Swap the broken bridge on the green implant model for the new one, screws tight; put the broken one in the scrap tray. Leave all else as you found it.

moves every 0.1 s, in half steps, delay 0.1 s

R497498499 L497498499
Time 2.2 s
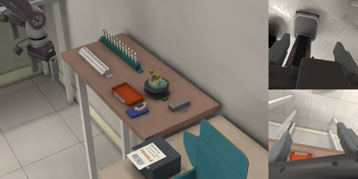C535 R410704572500600500417500556094e367599547 L378702631499600500583500444094e321610610

B502498501
B508491502
B517482504
B526473505
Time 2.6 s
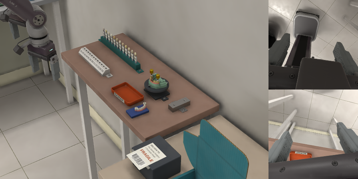C535 R411704573501600500417501556094e368599548 L379701631500600500583500444094e323610610

B533466507
B539460509
B544455510
B546453510
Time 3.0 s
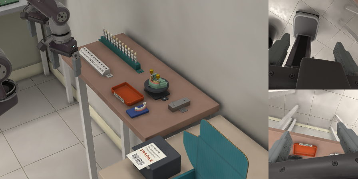C535 R433704579500600500416500554094e387599552 L399702636499600500584500446094e340611614

B548451511
B547452511
B544455510
B540458509
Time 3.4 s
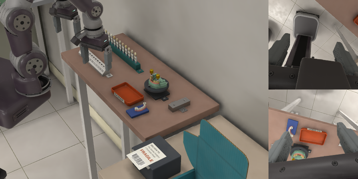C535 R460704588500600500414500552094e414599559 L424702644499600500586500448094e365610620

B534464507
B527472506
B519480504
B510489503
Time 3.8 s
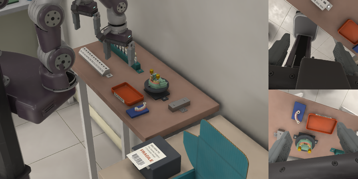C535 R479704594500600500413500550094e434599565 L442702650499600500587501450094e384610624

hold
hold
hold
hold
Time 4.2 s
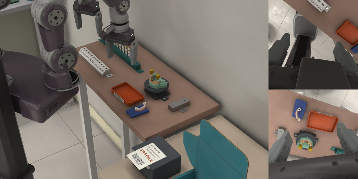C535 R479704595501600500413500549094e438599566 L442701650499600500587500451094e388610625

hold
R514506508500522500481 L503500501
R523512514500548500474
R530516517500578500500
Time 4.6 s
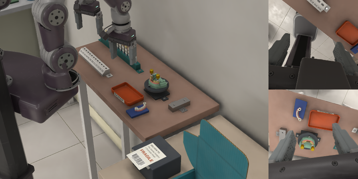C535 R483706596500600500422500563068e442599568 L443702651499600500587500451094e388610625

R533518519500598500493
R535522521499610498500
R536524520499614498492
R536524520501614497500
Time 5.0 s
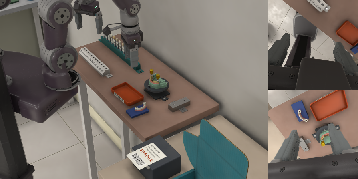C535 R489710600500600499476501597053e448602573 L443702651499600500587500451094e388610625

R533524519501614497493
R533526519501614497500
R533526519502614499493
R533526519502614499500
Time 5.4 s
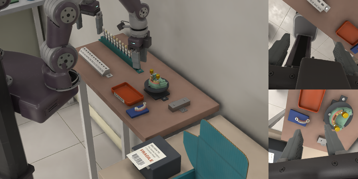C535 R497715604500600500555500584039e457606578 L443702651499600500587500451094e388610625

R531526518499614498493
R531528518499614498500
R531528518501614497492
R532530517501614497500
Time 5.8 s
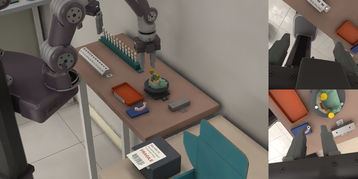C535 R505721608500600499599500517024e465612583 L443702651499600500587500451094e388610625

R532528517501612497500
R532528517502606499500
R530528517502590499500
R522522512499558498500
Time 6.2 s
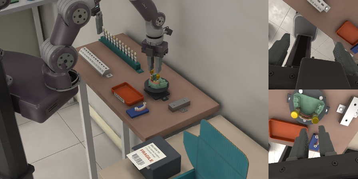C535 R512728612500600500582500443024e472618586 L443702651499600500587500451094e388610625

R514514508499528498500
R505506504
hold
hold
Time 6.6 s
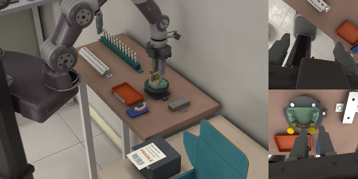C535 R515731613500600500569500428024e476622588 L443702651499600500587500451094e388610625

hold
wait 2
R496496500
R494494499
hold
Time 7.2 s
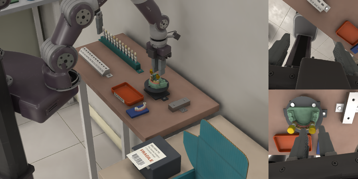C535 R515731613500600500570500428024e476622588 L443702651499600500587500451094e388610625

hold
hold
hold
R496510500
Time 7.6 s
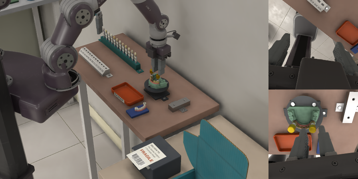C535 R515731613500600500570500428024e475622588 L443702651499600500587500451094e388610625

R496520500
R496528500
R497530502
R497524499
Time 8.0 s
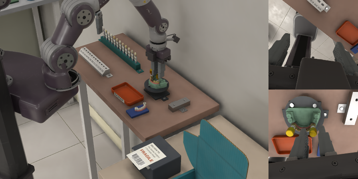C535 R515736614500600500570500428024e477624589 L443702651499600500587500451094e388610625

R496516498
R496506498
hold
hold
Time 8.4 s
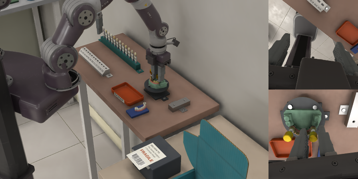C535 R515739614500600500570500428024e478627591 L443702651499600500587500451094e388610625

R497498499500468500476
R497498499500434500500
R497498499502404499500
R497498499502390499500
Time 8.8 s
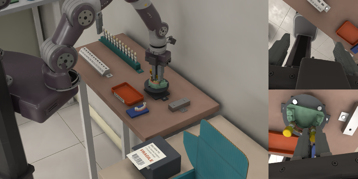C535 R515739614500600500588500453014e478627591 L443702651499600500587500451094e388610625

R497498499500380500500
R497498499500376500500
R499498498500376500500
R499498498500380500500
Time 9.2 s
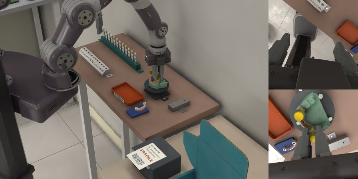C535 R515739614501600500593499536014e478627591 L443702651499600500587500451094e388610625

R499498498501378502500
R499498498501376502500
R499498498500376500500
R500498500500378500500
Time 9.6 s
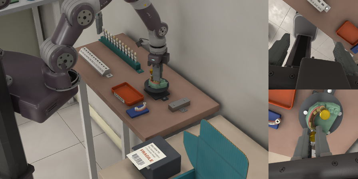C535 R514739614500600500532500595014e478627590 L443702651499600500587500451094e388610625

R500498500500378500500
R500498500500378500500
R500498500500380500500
R498498501500378500500
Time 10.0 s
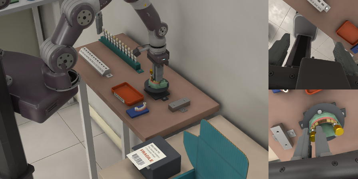C535 R514739613501600500447500585014e478627590 L443702651499600500587500450094e388610625

R498498501500378500500
R498498501500378500500
R498498501500378500500
R498498501500380500500
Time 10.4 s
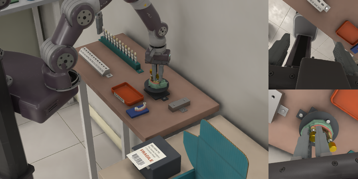C535 R515739613501600500401501513014e478627590 L443702650499600500587500450094e388610625

R498498501500378500500
R497498502500378500500
R497498502500378500500
R497498502500378500500
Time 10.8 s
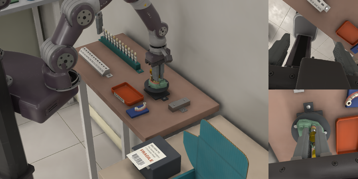C535 R515739613501600500426501432014e478627590 L443702651499600500587500451094e388610625

R497498502500376500500
R496498500500380500500
R496498500500394500500
R496496500500412500500
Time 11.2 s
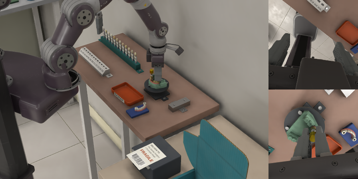C535 R515739614501600500504500400014e478627590 L443702651499600500587500451094e388610625

R496498500500448500500
hold
hold
hold
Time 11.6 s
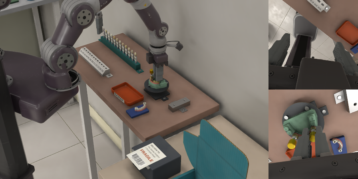C535 R515739614501600500535500406014e478627590 L443702651499600500587500451094e388610625

R496498500500532500511
R496498500500566500500e508496505 Le503502501
R497498499500596500500
R497498499500614500500
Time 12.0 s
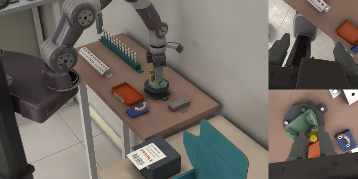C535 R515739614501600500506500400025e478626591 L443702651499600500587500451094e388610625

R499496498500622500500
R496496498500622500500
R496498498500622500500
R497498499500622500500
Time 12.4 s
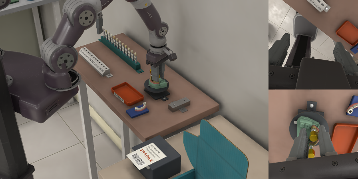C535 R515739614500600500428501431025e479626590 L443702651499600500587500451094e388610625

R498498501500622500500
R497498499498620501500
R496498498498622501500
R496498498500622500500
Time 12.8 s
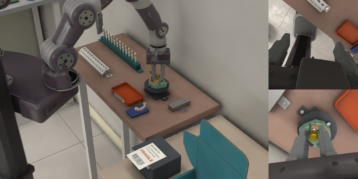C535 R515739614500600500402500522025e479626591 L443702651499600500587500451094e388610625

R497496499500624500500
R497496499500620500500
R497498499500622500500
R497498499500624500500
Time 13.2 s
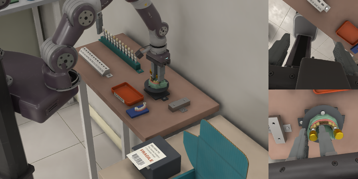C535 R515739614500600500446500584025e479626590 L443702651499600500587500451094e388610625

R497498499500622500500
R497498499499622498500
R497498499499620498500
R497498499500622500500
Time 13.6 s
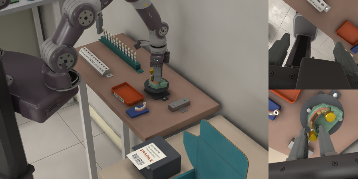C535 R515739614500600500530500595025e479626591 L443702651499600500587500451094e388610625

R497498499500622500500
R496498498500624500500
R494498499500622500500
R497498499500622500500
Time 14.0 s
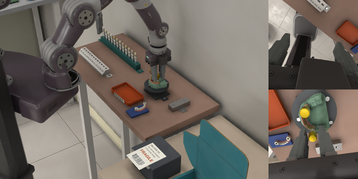C535 R515739614500600500593500537025e479627591 L443702651499600500587500451094e388610625

R497498499499620498500
R497498499499620498500
R496496500500606500500
R497496499500588500500
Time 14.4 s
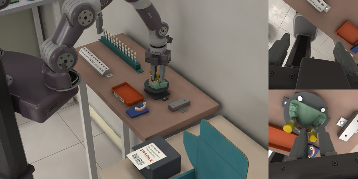C535 R515739614500600500589500454025e478627591 L443702651499600500587500451094e388610625

R496498498500552500500
R496498498499520498500
R497498499
hold
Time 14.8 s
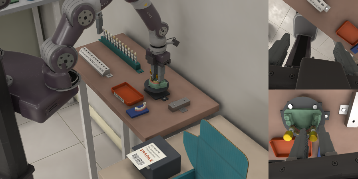C535 R515739614500600500570500428025e478627590 L443702651499600500587500451094e388610625

R497498499500494500475
R497498499500468500500
R497498499500438500500
R497498499503406501500
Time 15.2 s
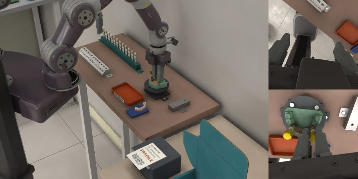C535 R515739614500600500580499439014e478627591 L443702651499600500587500451094e388610625

R497498499501388502500
R497498499500380500500
R497498499500378500500
R497498499500378500500
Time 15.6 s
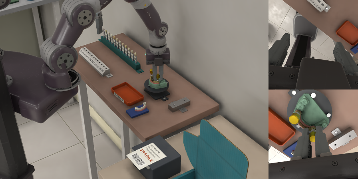C535 R515739614500600500599500514014e478627590 L443702651499600500587500451094e388610625

R497496499500378500500
R499496498500378500500
R499496498500376500500
R499496498500378500500
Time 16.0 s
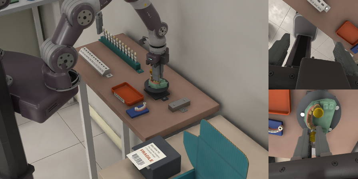C535 R514739614501600500552500586014e478627590 L443702651499600500587500451094e388610625

R499496498501378502500
R500496500501378502500
R500496500500378500500
R498496501500378500500
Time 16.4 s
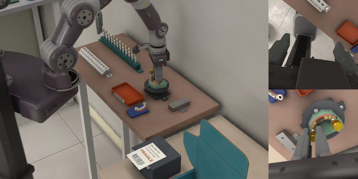C535 R514739613500600500467500594014e478627590 L443702651499600500587500451094e388610625

R498496501500378500500
R498496501500376500500
R498496501500376500500
R498496501500380500500
